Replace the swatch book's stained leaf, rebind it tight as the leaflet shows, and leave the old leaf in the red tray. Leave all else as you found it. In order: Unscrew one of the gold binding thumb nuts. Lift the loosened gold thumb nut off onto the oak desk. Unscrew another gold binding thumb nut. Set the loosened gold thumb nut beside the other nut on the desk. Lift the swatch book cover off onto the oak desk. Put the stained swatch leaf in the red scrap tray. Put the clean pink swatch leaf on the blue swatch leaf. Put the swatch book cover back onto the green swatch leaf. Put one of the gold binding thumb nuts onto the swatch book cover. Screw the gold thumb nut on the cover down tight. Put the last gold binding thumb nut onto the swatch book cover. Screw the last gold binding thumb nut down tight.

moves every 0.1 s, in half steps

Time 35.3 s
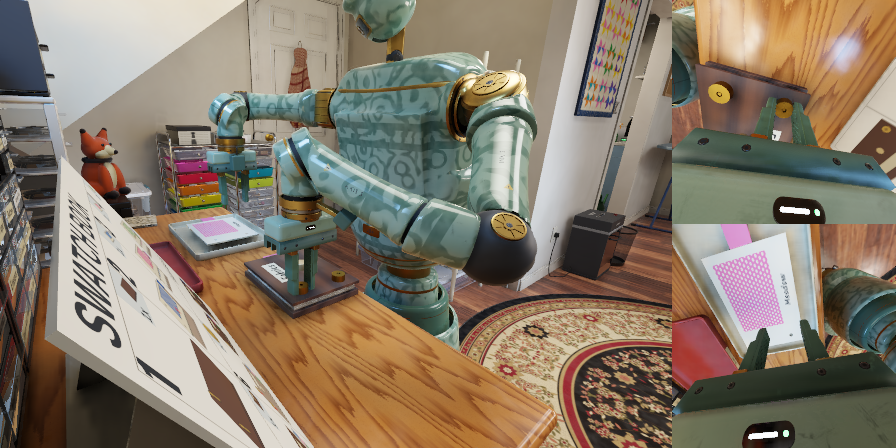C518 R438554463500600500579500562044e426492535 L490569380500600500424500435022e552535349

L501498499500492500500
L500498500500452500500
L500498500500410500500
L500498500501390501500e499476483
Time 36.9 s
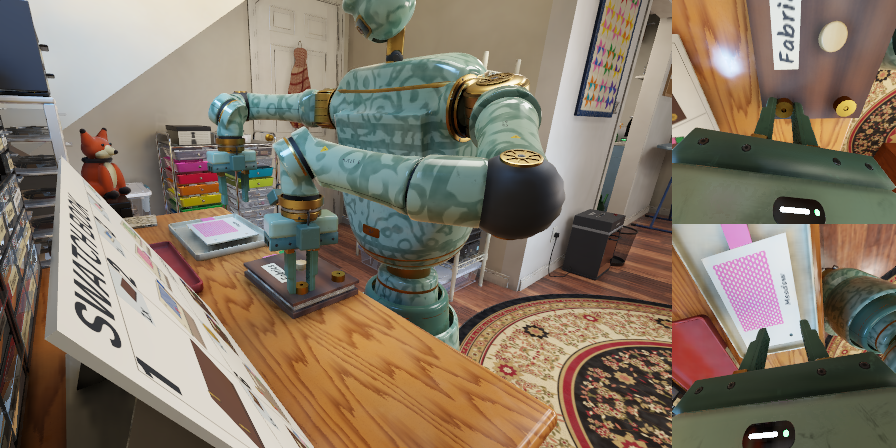C518 R438554463500600500579500562044e426492535 L490569380500600499587500549022e550517340

L500498500503386503500
L500496500501386501500
L501496501501386501500
L501496501501386501500
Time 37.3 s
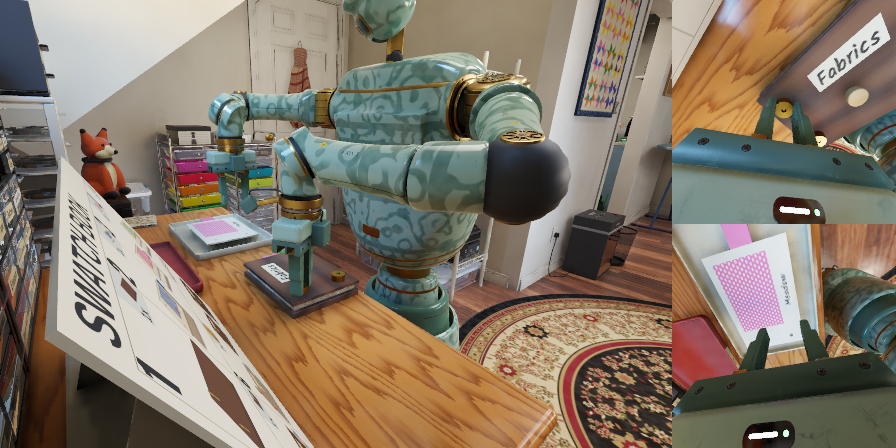C518 R438554463501600500579500562044e426492535 L490569379500600499521501598022e550512339

L501496501503386503500e501486496
L501496501503386503500
L500496503503386503500
L500496503503388500500
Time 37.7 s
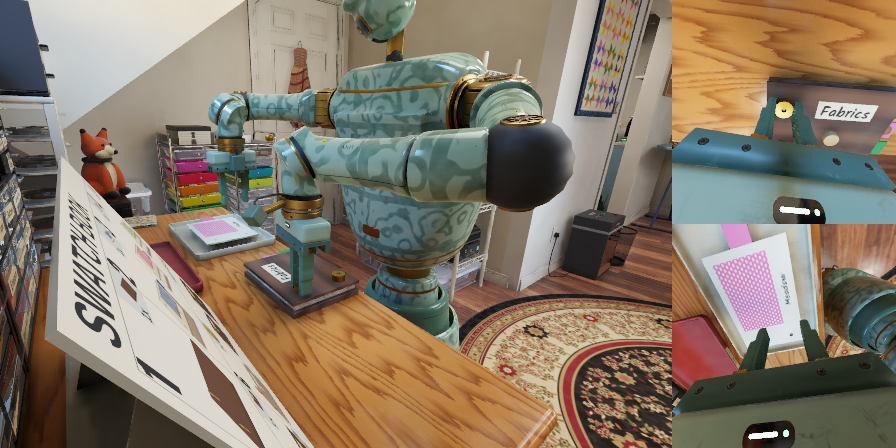C518 R438554463500600500579500562044e426492535 L490569379500600499441501581022e549508338

L500496503504394501500
L499496501501432501500
hold
L501498501501496501500
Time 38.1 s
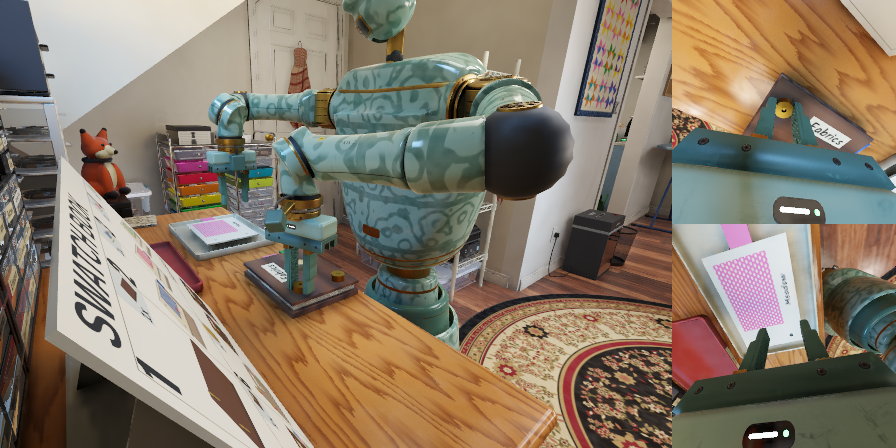C518 R438554463500600500579500562044e426492535 L490569379500600499414500551022e548505338

hold
hold
L501496501500548500511
L501498501500594500500
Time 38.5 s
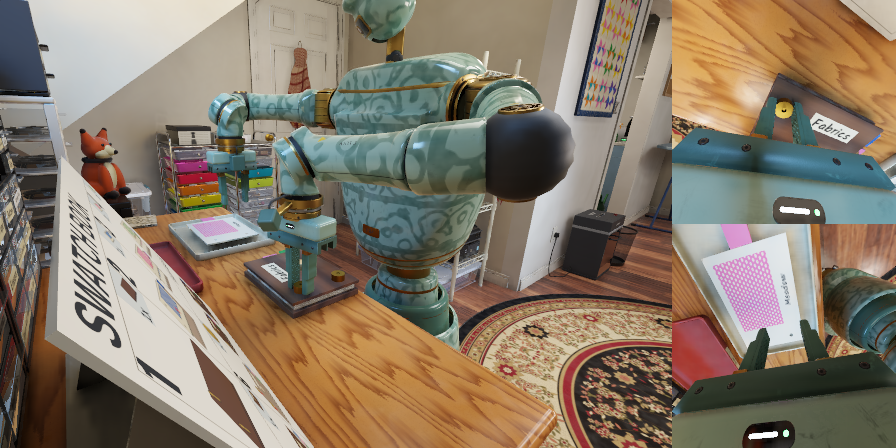C518 R438554463500600500579500562044e426492535 L490569379500600500428500569022e548506338

L501498501500612500500e506526502
L501498501497614500500
L500498500497614500500
L500498500499614499500
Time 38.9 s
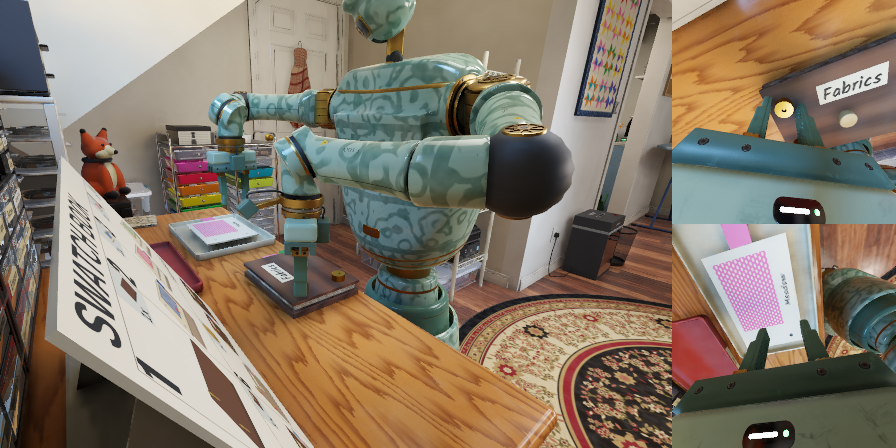C518 R438554463500600500579500562044e426492535 L490569380499600500503500600033e550511338

L501498501499614499500
L503500500497614500500e505524507
L501500501497614500500
L500500500497612500500
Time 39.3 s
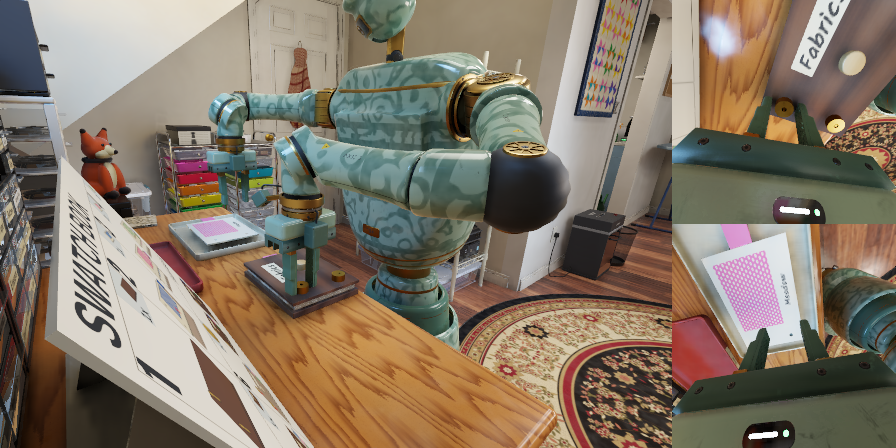C518 R438554463500600500579500562044e426492535 L490569380499600500577501564033e551515339

L500500500499612499500
L501500499499614499500e502526507
L501500501497614500500
L501498501497614500500
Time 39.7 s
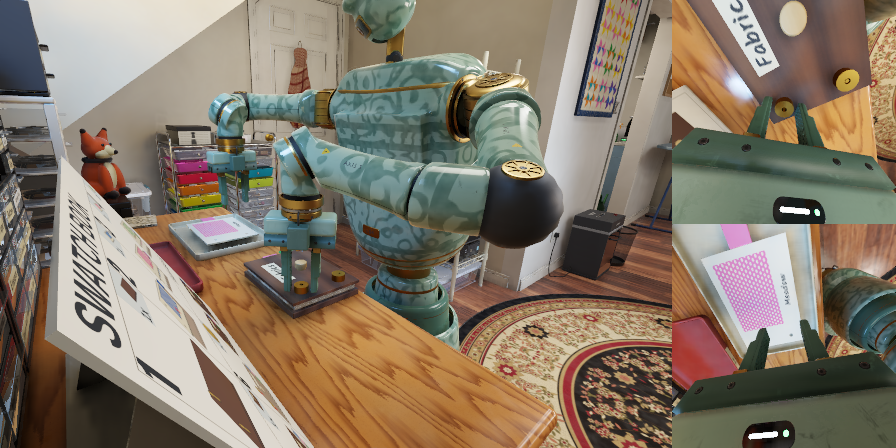C518 R438554463501600500579500562044e426492535 L490569380500600500600500497033e551520341

L500498500497614500500
L501500499497612500500e504526511
L501500499497612500500
L501500501499614499500
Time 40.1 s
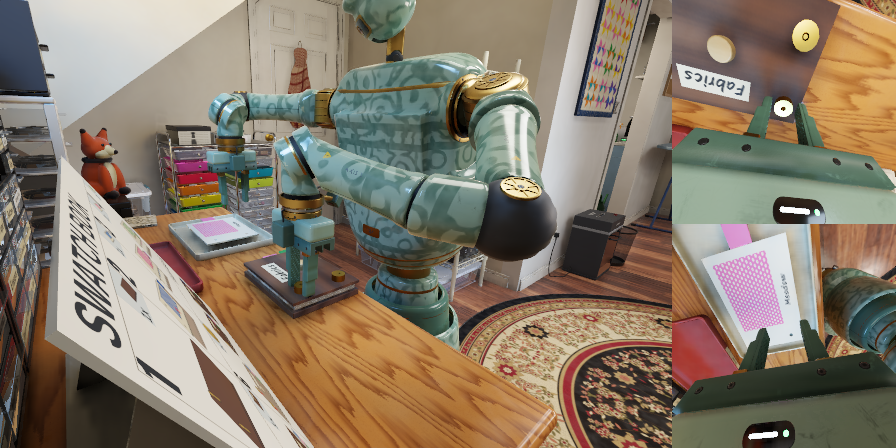C518 R438554463500600500579500562044e426492535 L490569379499600500556500417033e552525343

L501500501499614499500e502526513
L500500500497614500500
L500500500497614500500
L501498501499612499500e501528514
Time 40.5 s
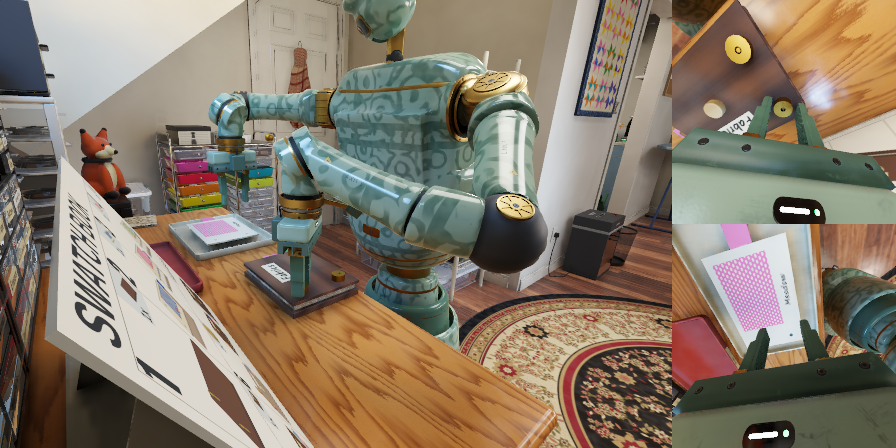C518 R438554463500600500579500562044e426492535 L490569380499600500476499403033e552530345

L501498501499612499500
L501500501499606499500
L500500500500568500500
hold
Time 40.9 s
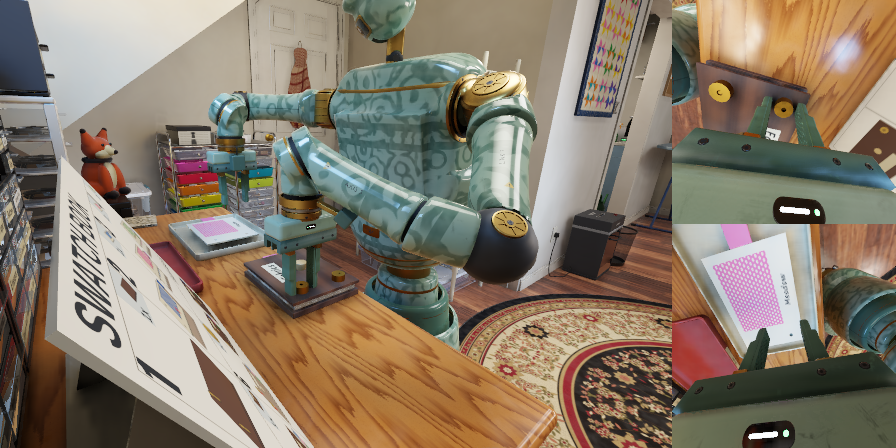C518 R438554463500600500579500562044e426492535 L490569380499600500425500434033e552535348

hold
hold
L501498501499500499467
hold
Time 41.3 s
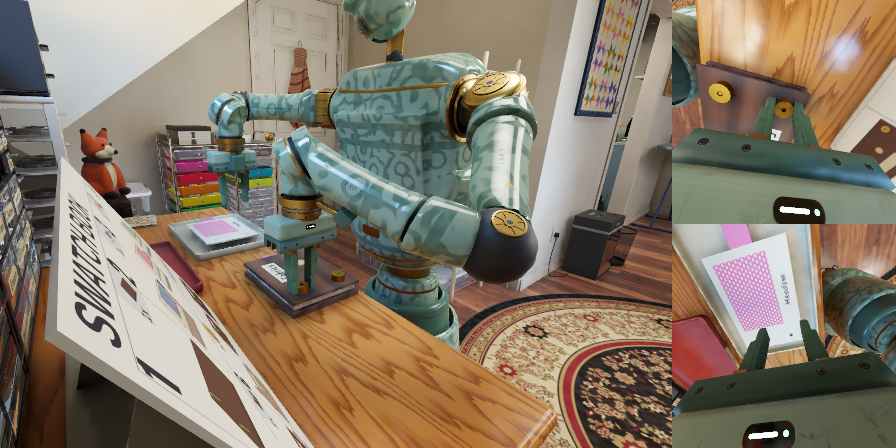C518 R438554463500600500579500562044e426492535 L490569380500600500424500434024e552535348

hold
hold
L500498500500474503500
L500498500500430503500e502488491
L500498500501398501500
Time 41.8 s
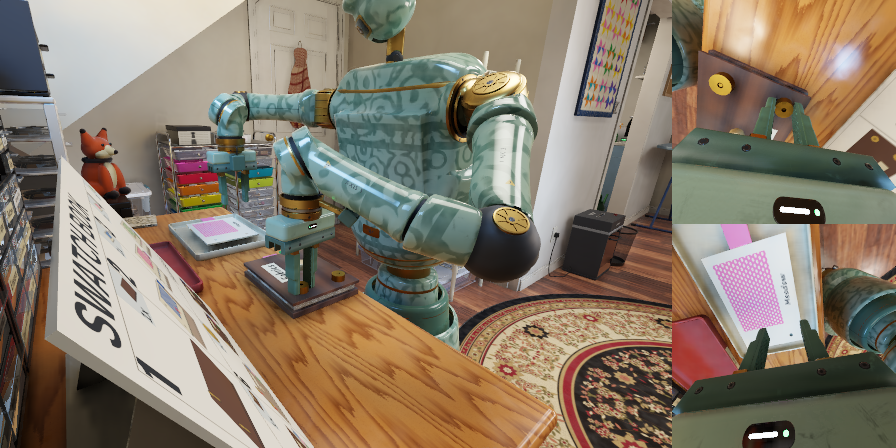C518 R438554463500600500579500562044e426492535 L490569380499600500442500419024e552533347

L500498500501388501500
L500498500501388501500e499474486
L500498500501386501500
L500498500501386501500
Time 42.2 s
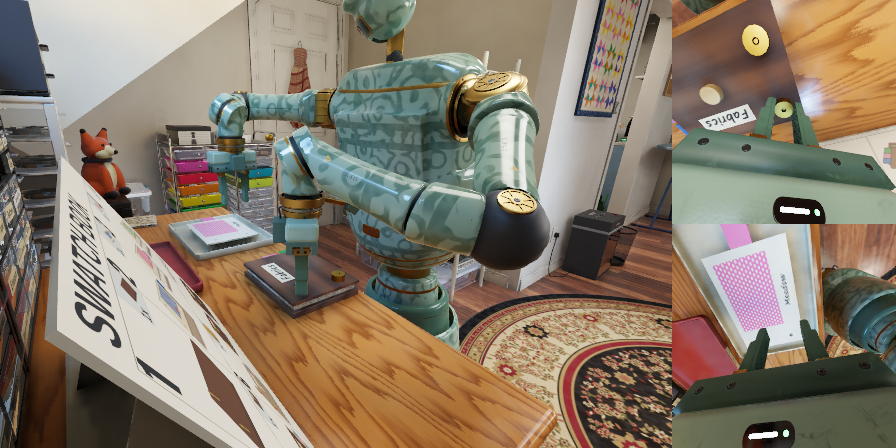C518 R438554463500600500579500562044e426492535 L490569380499600499520500402024e552528344

L500498500501386501500e499476489
L500498500503386500500
L500498500501386501500
L500498500501386501500
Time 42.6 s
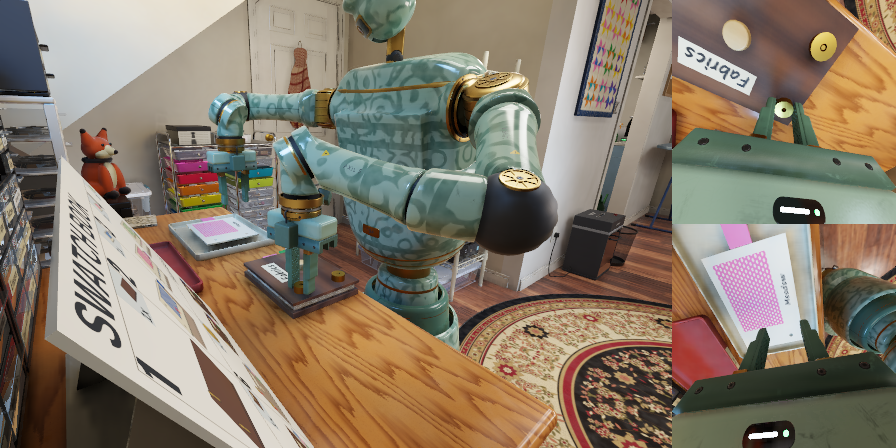C518 R438554463500600500579500562044e426492535 L490569380500600499587500450024e551522342

L500498500503388503500e501482493
L500498500503388503500
L500498500501386501500
L500498500501386501500
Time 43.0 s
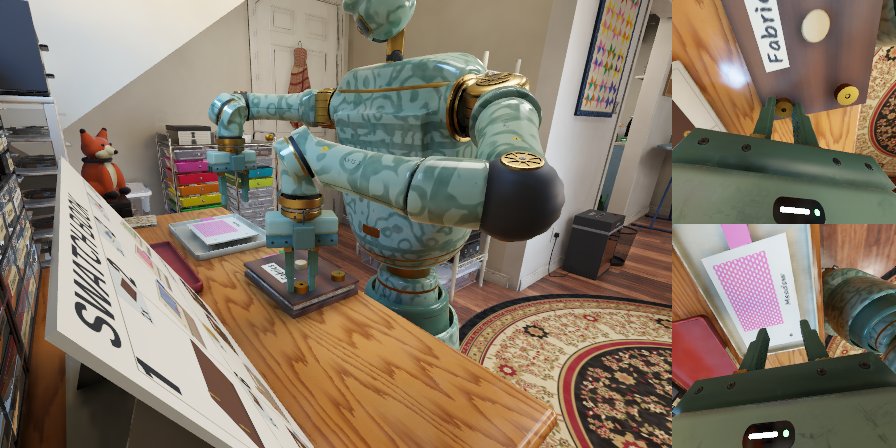C518 R438554463500600500579500562044e426492535 L490569380500600500595500530024e550517340

L500498500501386501500e500482494
L500498500501386501500
L500498500501386501500
L500498500501386501500
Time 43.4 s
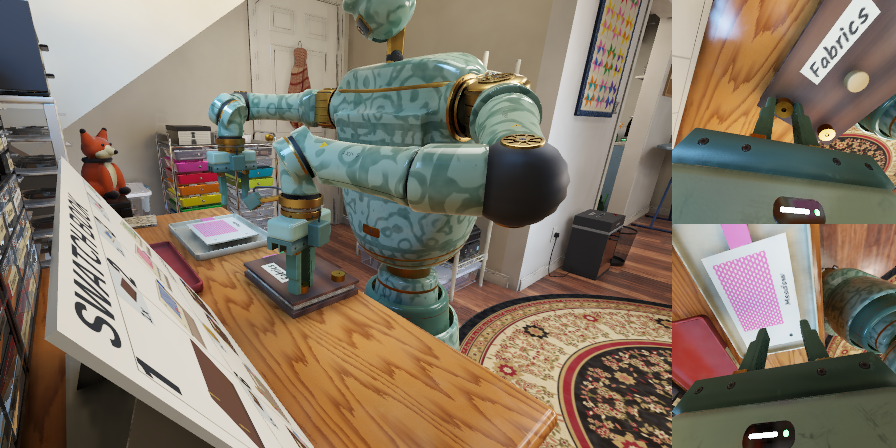C518 R438554463500600500579500562044e426492535 L490569380500600500541500591024e550513339

L500498500501386501500
L500498500501386501500e498484496
L501498501501388501500
L501498501503388503500
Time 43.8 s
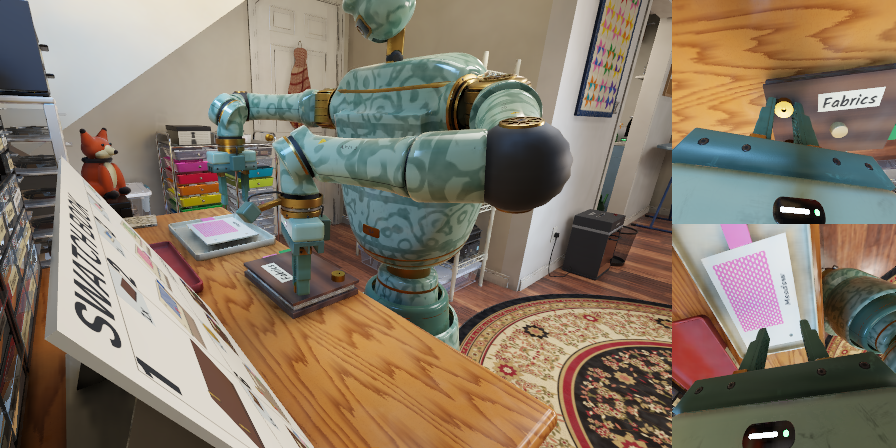C518 R438554463500600500579500562044e426492535 L490569379500600499460501592024e549508338

L501496501503386503500
L501494501501410501500
L500488500501456501500
L500482500
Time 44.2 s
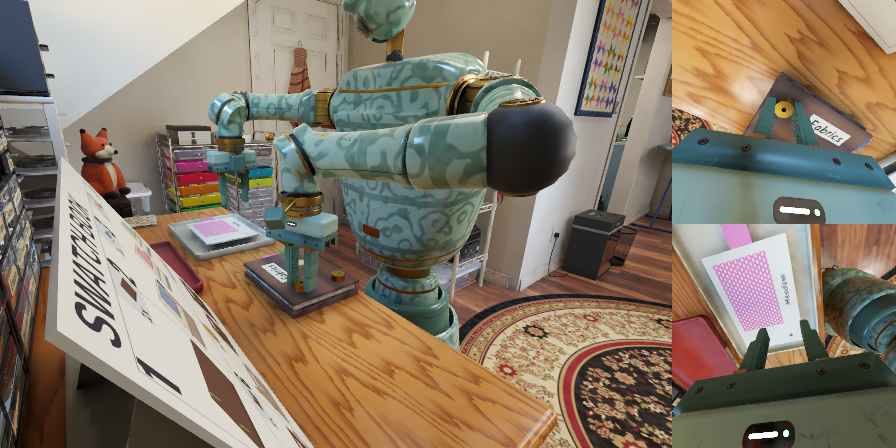C518 R438554463500600500579500562044e426492535 L490568380500600499415500553024e549504338

L501474501
L501474501
hold
hold
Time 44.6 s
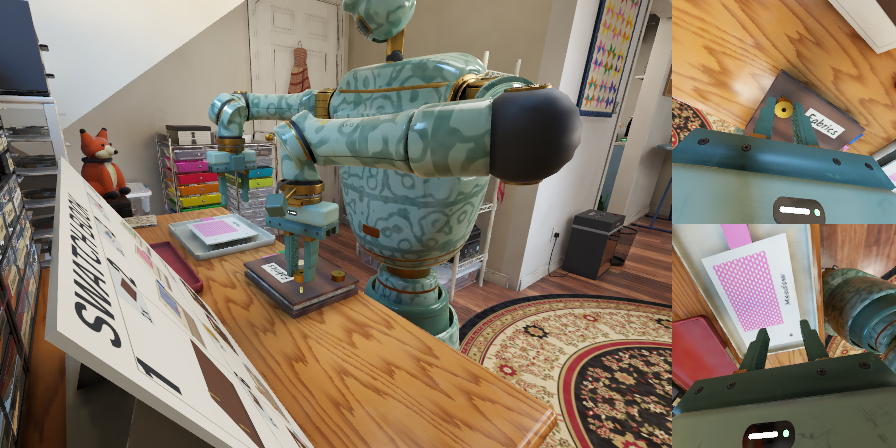C518 R438554463500600500579500562044e426492535 L490563380499600500414499552024e549502337

hold
hold
L486498501
L465496501
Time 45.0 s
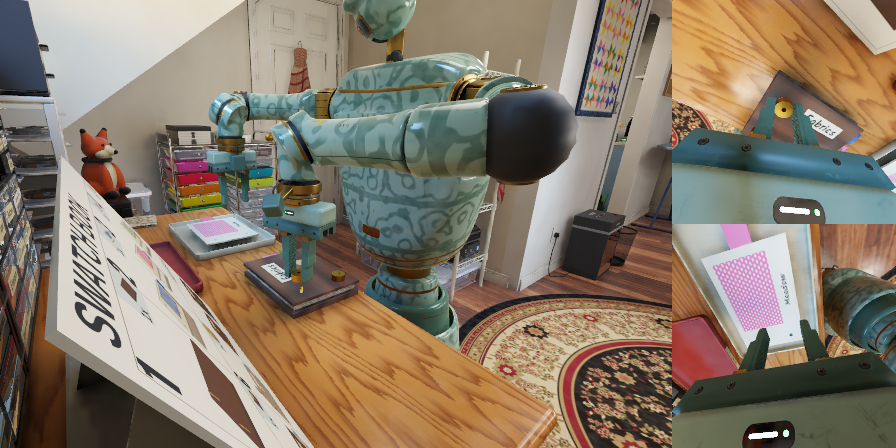C518 R438554463500600500579500562044e426492535 L488564380499600500414500552024e548502338

L438496501
L419498501e439510529
L416506501
L429520502
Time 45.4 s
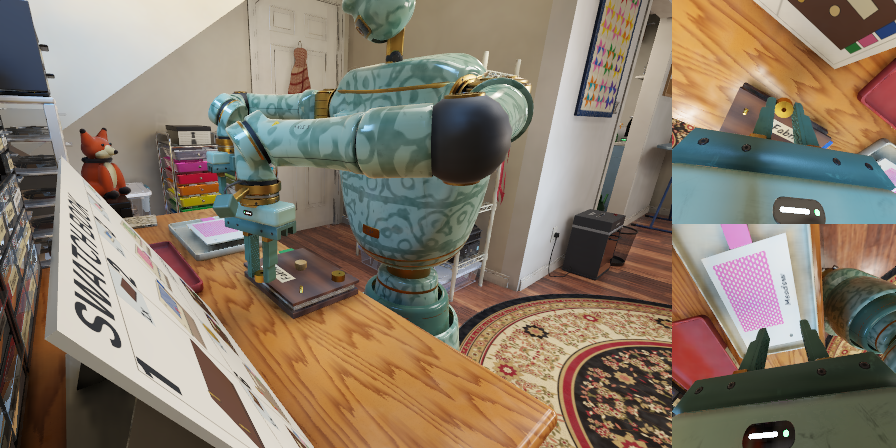C518 R438554463500600500579500562044e426492535 L472565379500600500414500552024e536503343

L455538500
L477552499
L493552499
L499542501
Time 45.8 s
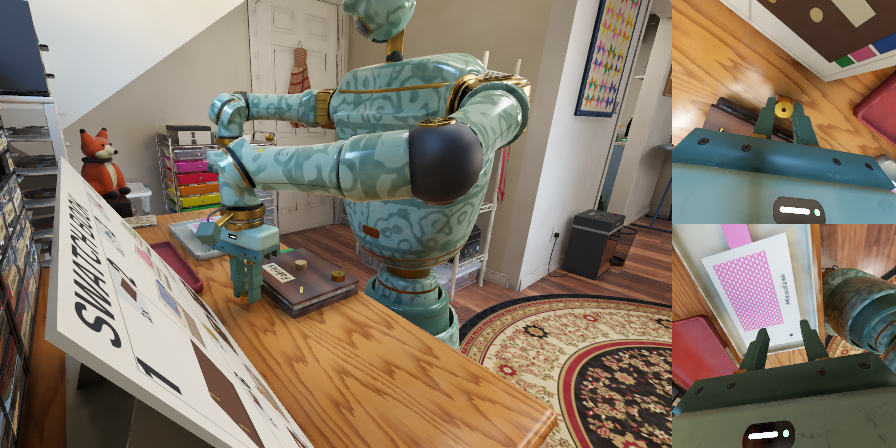C518 R438554463500600500579500562044e426492535 L467575379500600500414500552024e531509347

L501526501
L501512501500498500500
hold
L500500500500500500500
hold
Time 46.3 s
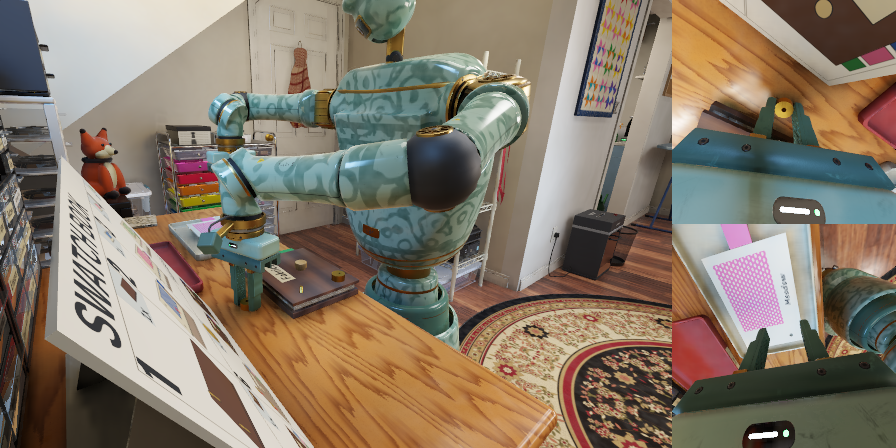C518 R438554463500600500579500562044e426492535 L467577379499600500414500551024e531512347

hold
L501498501500500500514
hold
hold
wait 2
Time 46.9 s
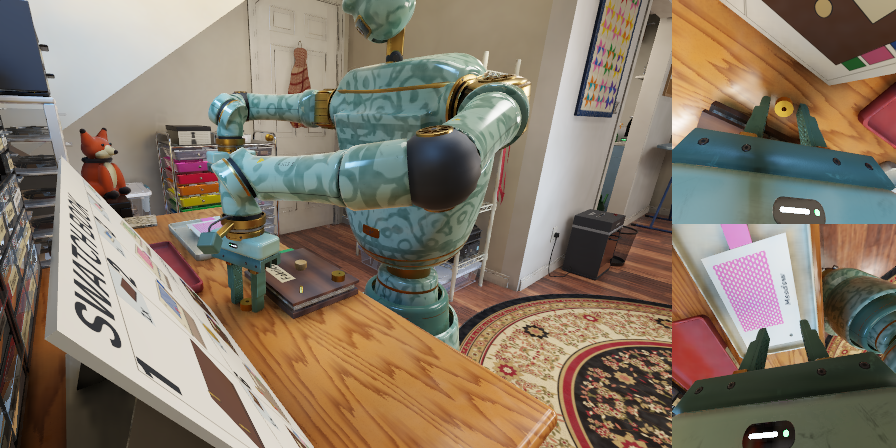C518 R438554463500600500579500562044e426492535 L467577379499600500414500551038e531512347

L501490499
L503478500
L501462501
L504452504500502500500
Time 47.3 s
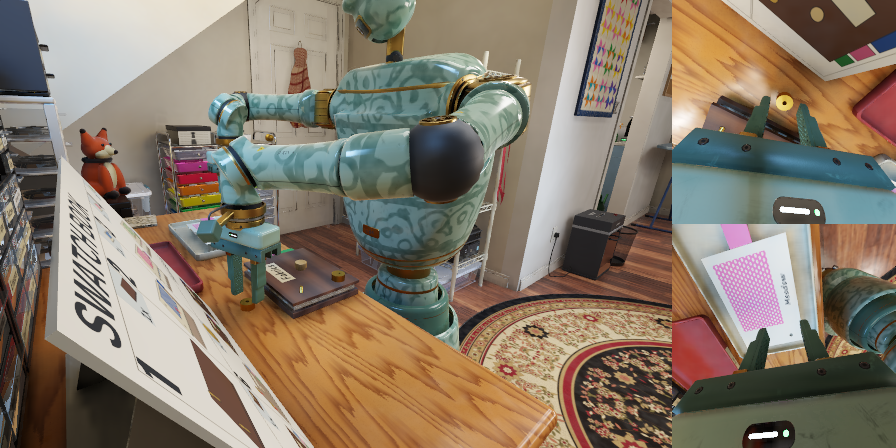C518 R438554463500600500579500562044e426492535 L467572379499600500414500551038e532509347

L514446505500506500500
L527448508500512500500
L543460514500520500500
L558472519499526499500
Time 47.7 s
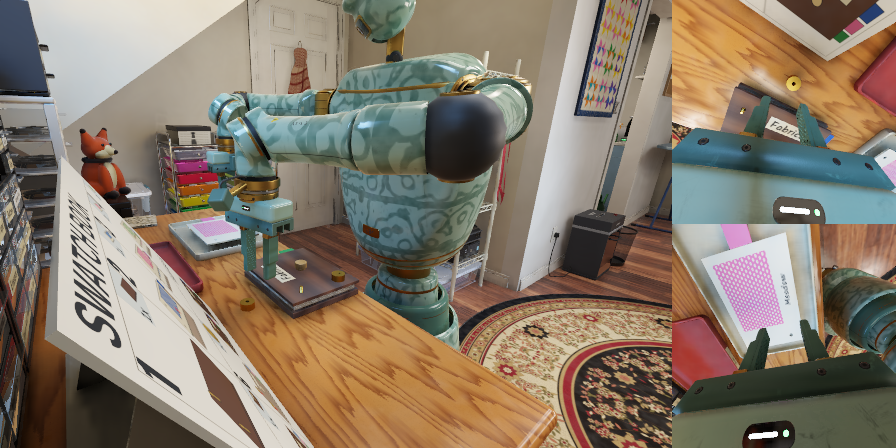C518 R438554463501600500579500562044e426492535 L472563381499600500419499559038e535503344

L569484521499530499500
L576492522501534499500e543504479
L581496523501536499500e544508480
L579498525500536497500e539506483
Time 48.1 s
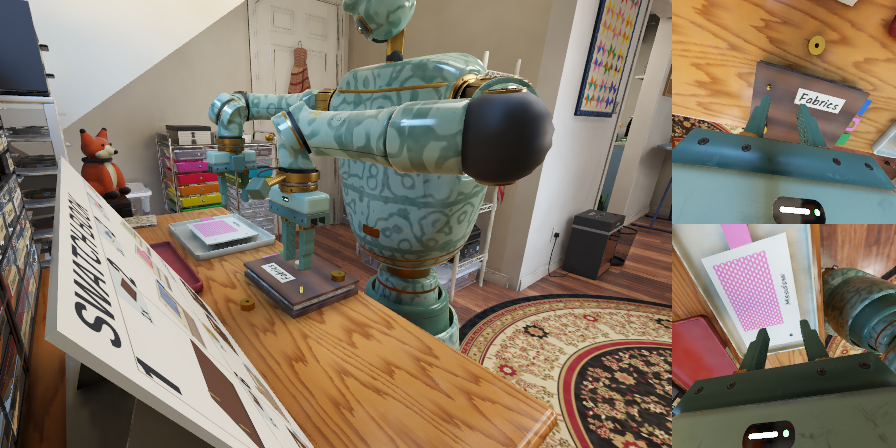C518 R438554463501600500579500562044e426492535 L487560386498600500435499576038e544502339

L577502525500534497500
L571504523500532497500
L559508518499526499500
L545512513499518499500
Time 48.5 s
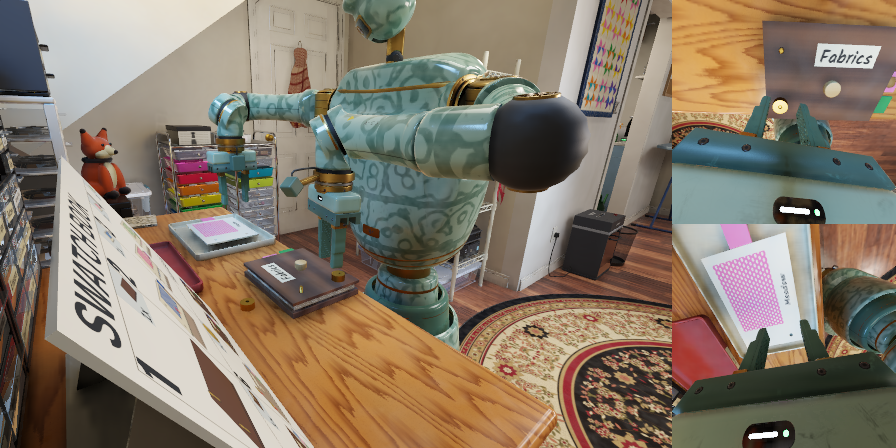C518 R438554463501600500579500562044e426492535 L503561391499600499455500590038e550503337

L527512508501510499500
L514512505501506499500
hold
L501502501
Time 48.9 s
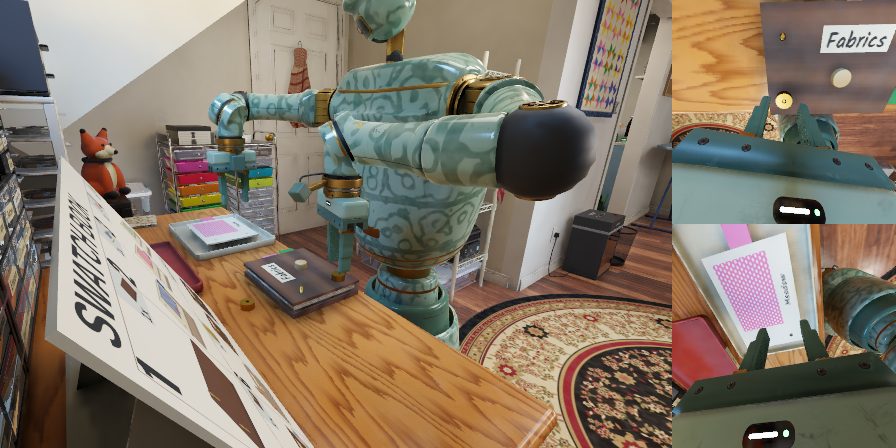C518 R438554463500600500579500562044e426492535 L506563392499600500459500591038e552505336

hold
hold
L500504500500506500500
L500508500500514500500
L501512501500524500500
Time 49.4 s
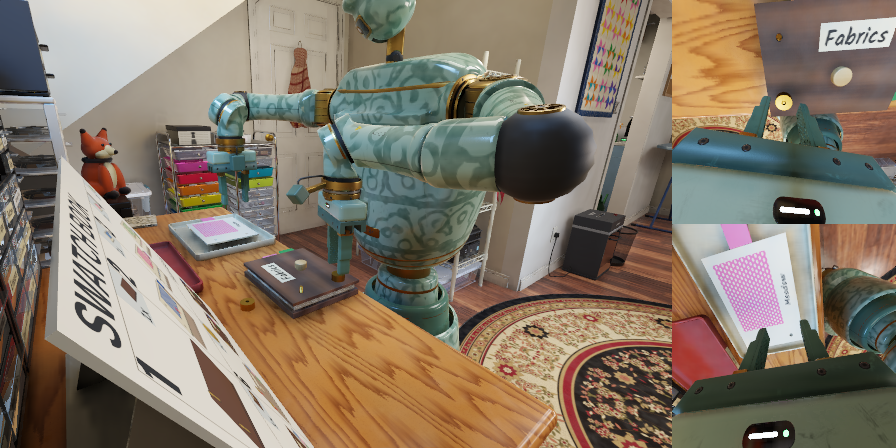C518 R438554463500600500579500562044e426492535 L505564392500600500463500593038e552506337

L501516501500532500500
L500518500500534500500
L500518500499534499500
L500514500497528500500
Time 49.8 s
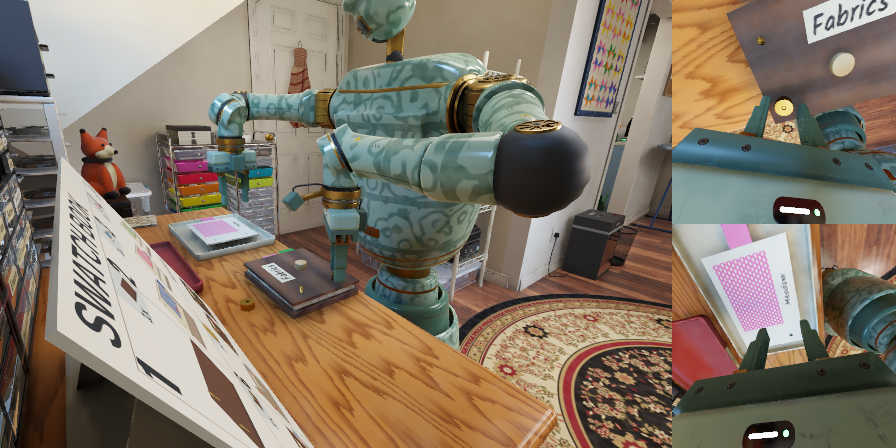C518 R438554463500600500579500562044e426492535 L505568392500600500489500599038e553510337

L501510501499526501495
L501506501500554500500e507520504
L500502500499590499500
L500500500499608499500
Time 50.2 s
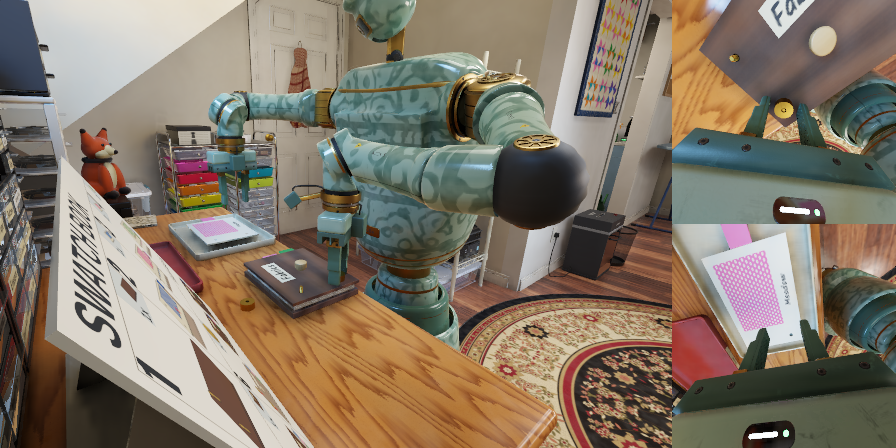C518 R438554463500600500579500562044e426492535 L505570392500600500537500593038e554513338

L500498500497612500500
L500498500499612501500e507524504
L501500501499612499500
L503500500499612499500
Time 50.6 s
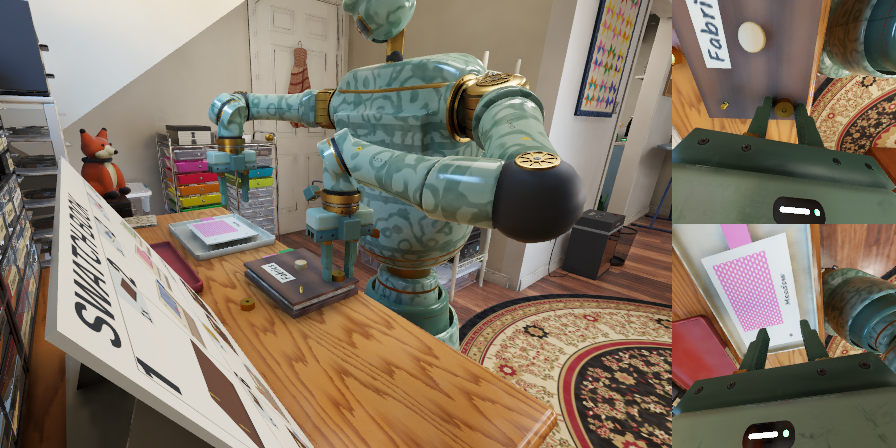C518 R438554463500600500579500562044e426492535 L506570392500600500594500535033e555518339

L500498500497612500500
L500498500497612500500e506524508
L500500500497612500500
L501500501499612499500
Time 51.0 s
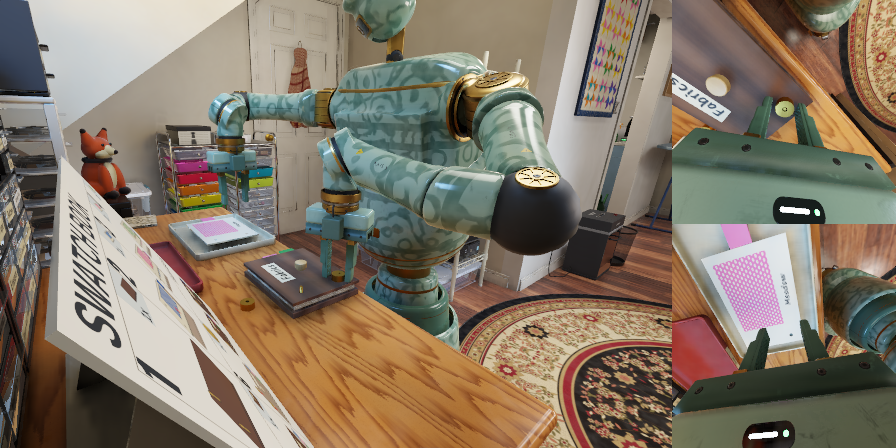C518 R438554463500600500579500562044e426492535 L505569392500600500589500455033e556522340

L501500501499612499500
L500500500500612500500e506526508
L501500499500612500500
L501500499497612500500
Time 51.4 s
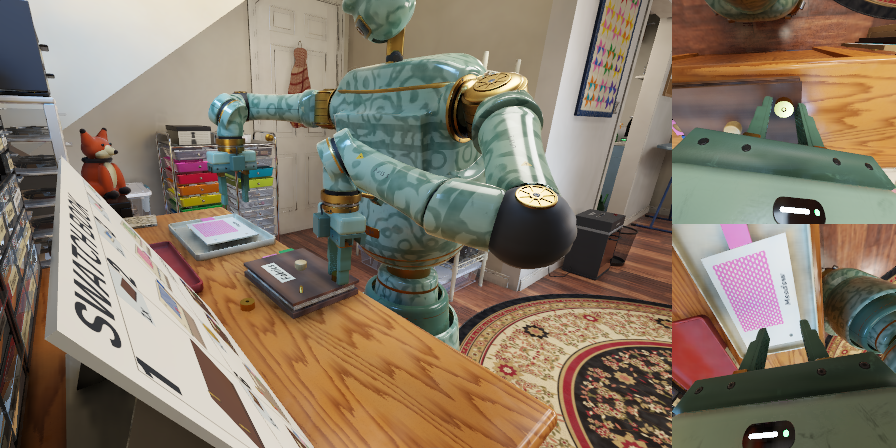C518 R438554463501600500579500562044e426492535 L505570392500600501537500407033e557527342

L500498500497612500500e504526514
L501500501497612500500
L501500501499612499500
L501500501499612499500
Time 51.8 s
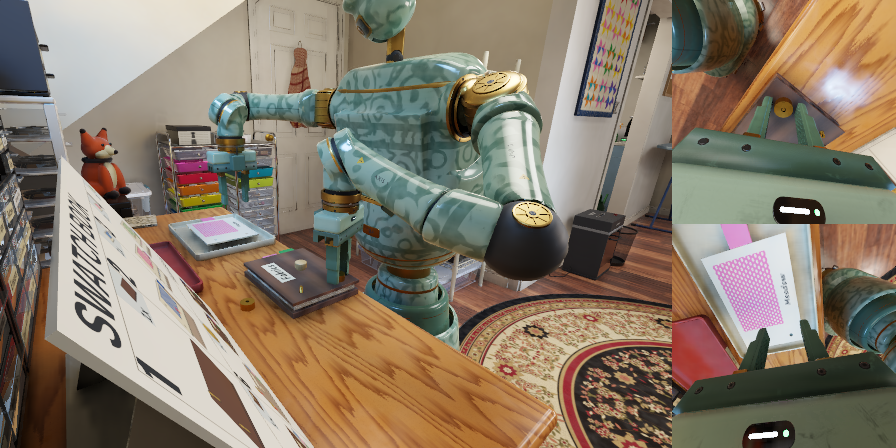C518 R438554463500600500579500562044e426492535 L505569392500600500448500415033e557532345

L501500501499604499500e505528515
L500500500500566500500
L500500500500524500500
hold
